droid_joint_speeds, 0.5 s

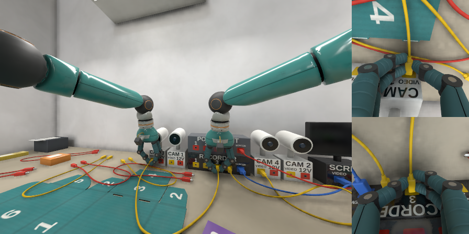R joints 107 38 -93 68 90 -68 -27, 632 -90 878, 22 -2 -98, 15 99 1, 5, tips 0 -10 144, 12 11 146, -12 13 146. L joints 101 44 -87 60 93 -68 -60, 669 176 879, 21 -3 -98, 14 99 0, 4, tips 0 9 144, 12 -11 146, -12 -13 147. Torso joints 448. Base. Head 7 0. Camera 194 11 1062, 99 12 0, 12 -99 0

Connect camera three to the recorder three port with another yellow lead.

[0.04, 0.04, 0.01, 0.11, -0.01, -0.04, 0.10, 0.92, 0.000, -0.060, 0.033, 0.000, 0.055, 0.026, 0.000, 0.049, 0.021, 0.02, 0.09, 0.01, 0.15, -0.01, -0.02, 0.03, 0.87, 0.000, 0.074, 0.037, 0.000, -0.060, 0.025, 0.000, -0.059, 0.024, 0.000, -0.001, 0.000, 0.000, 0.00, 0.00]
